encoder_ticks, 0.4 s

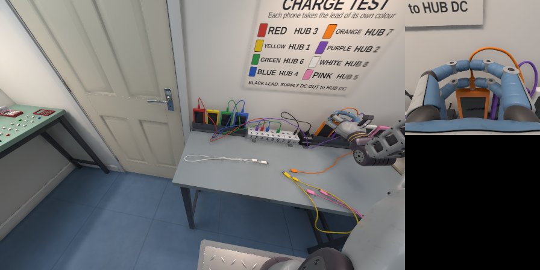R joints 41 52 102 -42 -74 107, 939 -375 1039, 100 -2 6, -2 -100 0, 0, tips 18 -10 132, 18 3 131, -18 11 130, -18 -13 130. Torso joints 438. Base. Head 9 42. Camera 281 203 1415, 73 11 -67, 15 -99 0
2520,2644,3207,1567,1207,3265,0,18,-10,132,18,3,131,-18,11,130,-18,-13,130,438,0,0,2048,2146,2530

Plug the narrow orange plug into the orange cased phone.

2519,2662,3202,1568,1202,3256,0,18,5,120,18,-18,113,-18,-10,116,-18,9,116,438,0,0,2048,2146,2530
